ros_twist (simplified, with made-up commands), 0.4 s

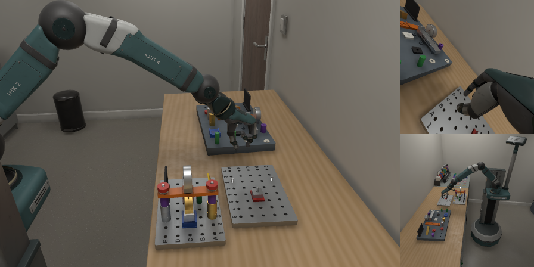R 250 -644 116, 1 -5 -100, 26 -96 5, 11, tips 15 28 124, 15 65 125, 7 43 74. Base. Camera -582 -475 596, 88 -4 -46, -6 -100 -2

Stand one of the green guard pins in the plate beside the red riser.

twist: {linear: {x: 0.000, y: 0.000, z: 0.000}, angular: {x: 0.00, y: 0.00, z: 0.00}}
gripper: {position: 0.012}
thumb: {thumb_x: 0.000, thumb_y: 0.000, thumb_z: 0.000}
index: {index_x: 0.000, index_y: 0.000, index_z: 0.000}
middle: {middle_x: 0.000, middle_y: 0.000, middle_z: 0.000}
cmd_vel: {linear: {x: 0.266, y: 0.000}, angular: {z: 0.003}}
